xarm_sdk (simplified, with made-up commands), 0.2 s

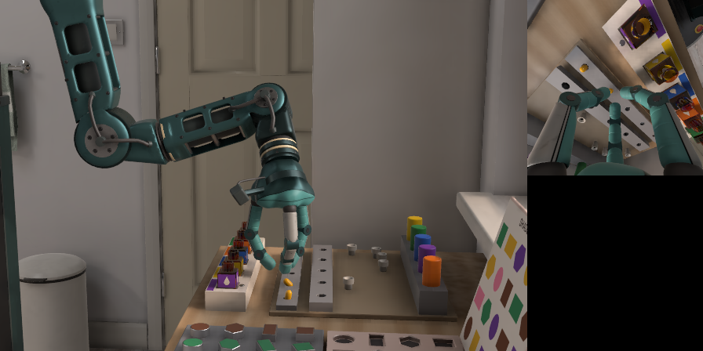R 418 -47 54, 0 0 -100, -33 95 0, 19, tips 0 -18 152, 16 9 153, -16 9 152. Base. Camera 471 -1232 422, -7 98 -19, 100 7 0
arm.set_servo_cartesian([417.7, -46.9, 54.2, -179.8, 0.0, -160.9])
arm.set_gripper_position(112)
arm.move_thumb(0.0, -17.6, 152.1)
arm.move_index(15.6, 9.0, 152.8)
arm.move_middle(-15.9, 9.2, 152.4)
base.move(0.0, 0.0, 0.0)

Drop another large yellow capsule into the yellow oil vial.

arm.set_servo_cartesian([417.9, -48.1, 53.2, -179.8, 0.0, -158.5])
arm.move_thumb(0.0, -17.5, 152.1)
arm.move_index(15.5, 9.3, 152.7)
arm.move_middle(-16.8, 9.9, 152.3)
base.move(-0.2, 0.0, 0.0)
